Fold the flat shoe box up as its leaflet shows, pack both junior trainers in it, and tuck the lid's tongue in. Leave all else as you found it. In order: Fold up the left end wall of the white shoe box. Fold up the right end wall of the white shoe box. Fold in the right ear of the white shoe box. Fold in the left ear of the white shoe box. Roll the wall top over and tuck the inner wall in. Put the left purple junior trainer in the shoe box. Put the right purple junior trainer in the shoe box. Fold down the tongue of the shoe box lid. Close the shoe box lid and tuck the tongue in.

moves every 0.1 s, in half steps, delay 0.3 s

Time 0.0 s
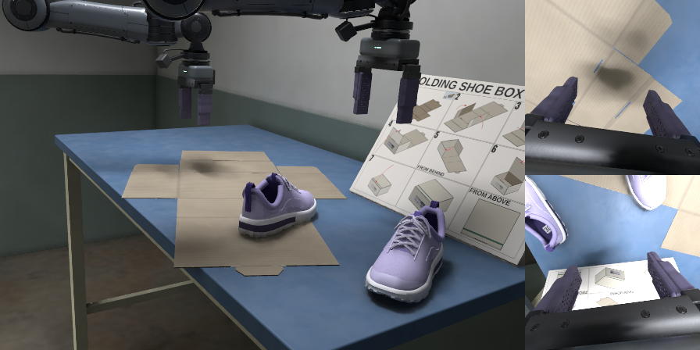C516 R552536471500600500446500584094e464488449 L460556555500600500446500584094e370496545

hold
R500494500 L500494500
R500480500e500482500 L500480500e500482500
R500464500e500464500 L500466500e500464500
R502456500e500456500 L502456500e500456500
R500458500e500458500 L500456500e500458500
R500464500e500460500 L500462500e500458500
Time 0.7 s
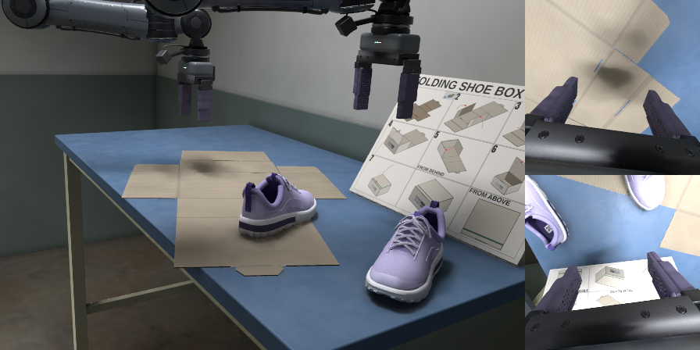C516 R552533471500600500446500584094e464487449 L460553555500600500446500584094e370495545

R500478500e500470500 L500478500e500470500
L500494500
hold
hold
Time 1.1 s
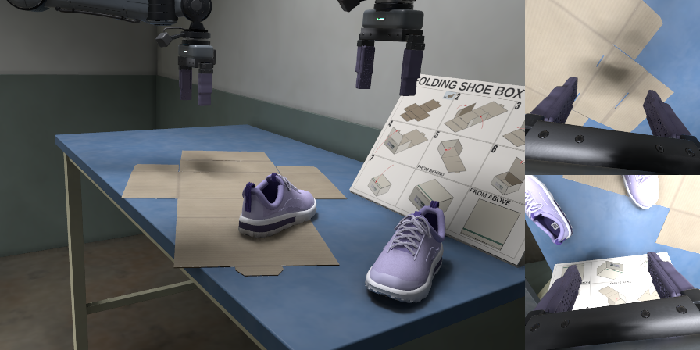C516 R552524471500600500446500584094e464477449 L460544555500600500446500584094e370485545

R500498500
hold
R480508512500492500460 L480502483500492500460
R443520533500476498460 L449508457500478502460
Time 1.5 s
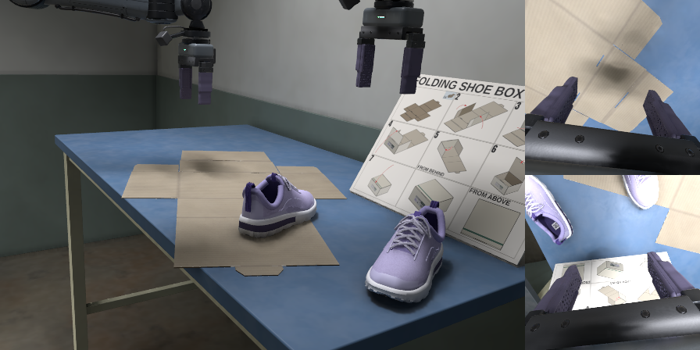C516 R552524471500600500446500584094e464476449 L460544555500600500446500584094e370484545

R413532547499464496460 L421514438501470504460
R406534551499460494500 L416514433501468504500
R412530550499460496460 L420512434501468504460
R414530551499462496460 L422512434499468504460
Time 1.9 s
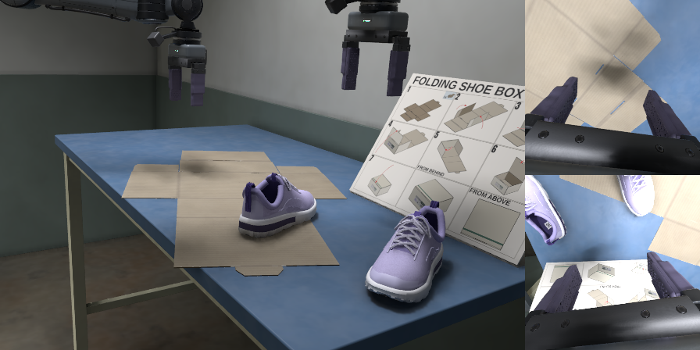C516 R544527475501600500437501577086e459478449 L453545548499600500437499578094e365484545

R412530552499462496460 L420512434499468504460
R412532552501462496460 L420512432501468504460
R412532552501462496460 L422514432501468504467
R412530552499460496468 L422514434501468504500
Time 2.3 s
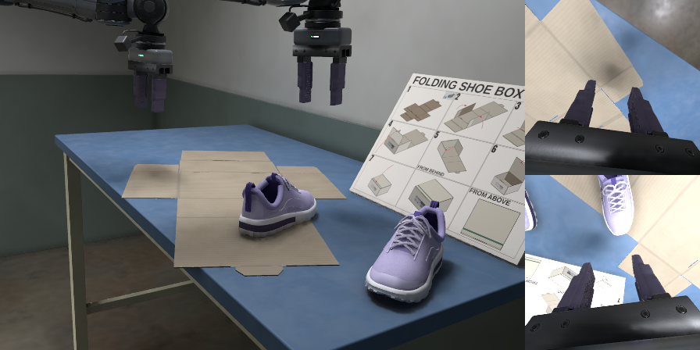C516 R524534487505600500417505555053e443483445 L434548534496600500420497560040e350482547

R412530550499460496500 L420512432499468504500
R414532549499462496500 L420512434499468504500
R412532552500462498500 L420512432501466506500
R414530551502462498500 L422512434501466504500
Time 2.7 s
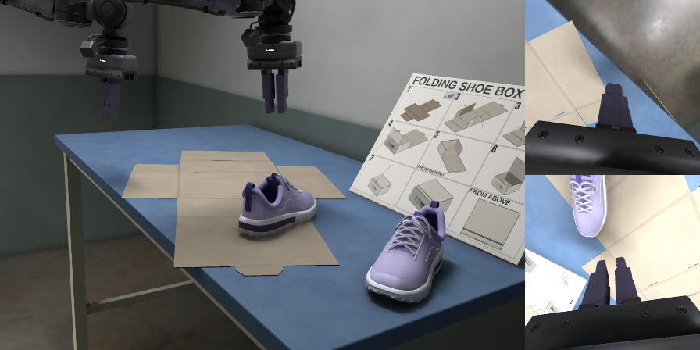C516 R505541498509600501404508527014e433484438 L417551519494600499408494538000e340480552

R413530554501462496500 L422512434501468504500
R410530552499462496500 L420512432499468504500
R412530552499462496500 L422512434499468504500
R412530552499462496500 L422512432501468504500
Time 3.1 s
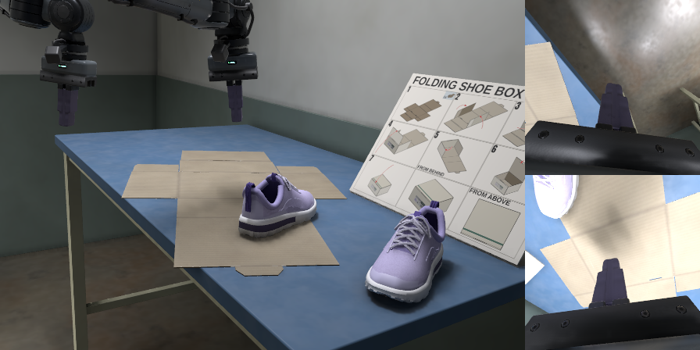C516 R485548510511599504401511498000e432483432 L399553504491600498401491513000e336478555

R412532550499460496500 L422512432501468504500
R414530551501462496500 L422512434501468504500
R420528548502464498500 L420512432501468504500
R429524542500468498500 L420512432501468504500e455474446
